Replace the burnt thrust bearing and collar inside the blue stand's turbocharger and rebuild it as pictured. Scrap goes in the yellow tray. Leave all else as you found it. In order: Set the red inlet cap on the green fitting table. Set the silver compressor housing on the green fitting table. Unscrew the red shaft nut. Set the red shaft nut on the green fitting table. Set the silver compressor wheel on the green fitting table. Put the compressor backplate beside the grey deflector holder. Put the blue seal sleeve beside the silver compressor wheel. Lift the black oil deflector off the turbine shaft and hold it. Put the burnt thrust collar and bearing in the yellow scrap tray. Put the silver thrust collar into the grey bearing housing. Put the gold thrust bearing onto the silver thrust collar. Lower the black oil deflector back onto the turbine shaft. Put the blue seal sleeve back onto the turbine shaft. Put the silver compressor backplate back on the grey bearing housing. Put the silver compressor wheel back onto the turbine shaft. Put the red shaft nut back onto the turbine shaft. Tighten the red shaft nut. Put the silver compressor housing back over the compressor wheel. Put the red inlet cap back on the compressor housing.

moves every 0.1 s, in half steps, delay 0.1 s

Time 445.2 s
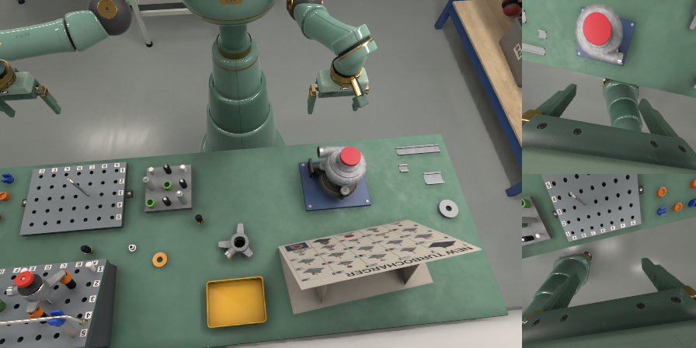C566 R348693378500600500400500491110e413638407 L546687376500600499400500492110e528659442

hold
R500498500
R498498501501496502500
R495496498502492504500
R492492497500488504500 L501498502
R488488496500482506500e494508507
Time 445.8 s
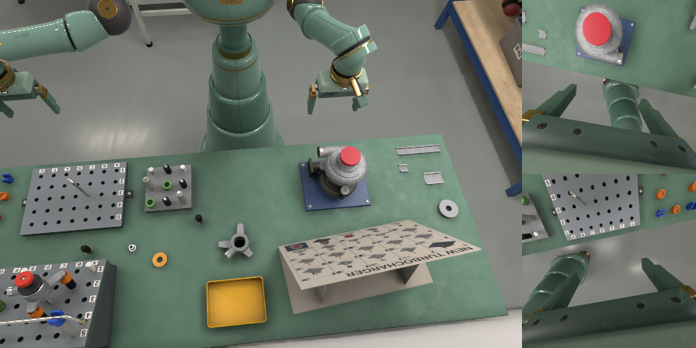C566 R347693377498600501401499488110e413638407 L546687376500600500400500492110e528659442

R484486493504476509500e493512509
R484484492505470511500e493512509
R483482490505464513500e493510509
R482478488506460515500e494512511
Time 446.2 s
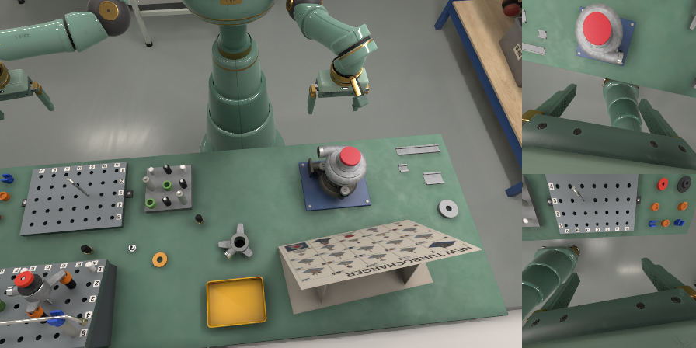C566 R344690376491600502405492468110e412640408 L546687376500600499400500492110e528659442

R483476485509456516500e492514512
R484476483511450517500e491516515
R485476480517442519500e489516515
R491478478519438520500e490518517
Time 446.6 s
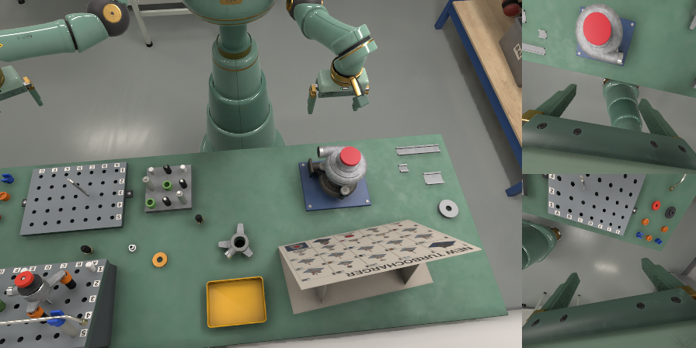C566 R340685372478597505424486437110e410643410 L546687376500600499400500492110e528659442

R496478476523434519500e489520520
R500480474527430519500e487520521
R506486474532424519500e488520524
R515492472536420520500e489522526
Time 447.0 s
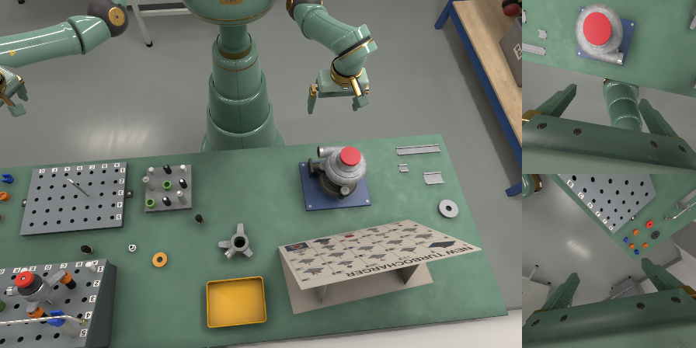C566 R340681366461592507467493406110e407646414 L546687377500600499400500492110e528659442

R523498473543418519500e488524529
R533506475549414519500e489524531
R541516479556410520500e488524533
R547528483562408520500e487524536
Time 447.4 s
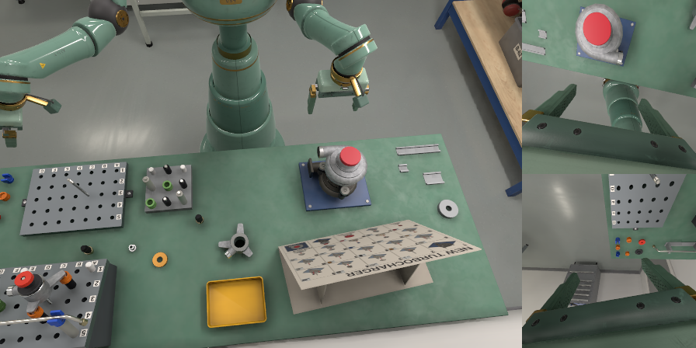C566 R345681360444583507527526407110e405651420 L546687376500600499400500492110e528659442

R554540490569408519500e486526538
R556542494572408522500e486524538
R552510474566408540500e490520534
R544424419538410571500e498508516
